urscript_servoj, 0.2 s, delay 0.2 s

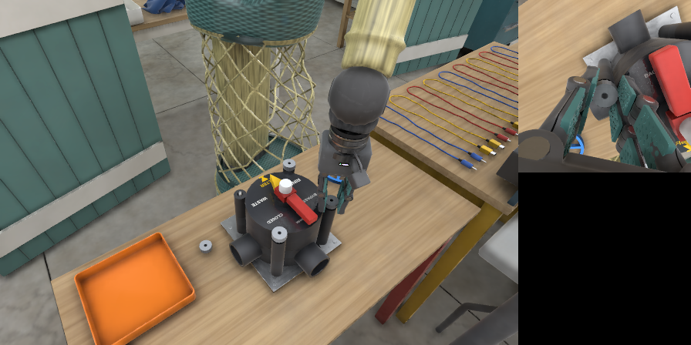R joints 127 6 -37 109 51 -32 -14, 603 -565 161, 0 -1 -100, -87 -50 0, 24. Torso joints 711. Camera 750 -974 645, -45 55 -71, 77 63 0
servoj([2.2117, 0.1106, -0.6379, 1.9012, 0.8921, -0.5660, -0.2507])
rq_move(200)
set_torso([0.711])

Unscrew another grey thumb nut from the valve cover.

servoj([2.2905, 0.2289, -0.5359, 1.9015, 0.5977, -0.4563, -0.7778])
rq_move(177)
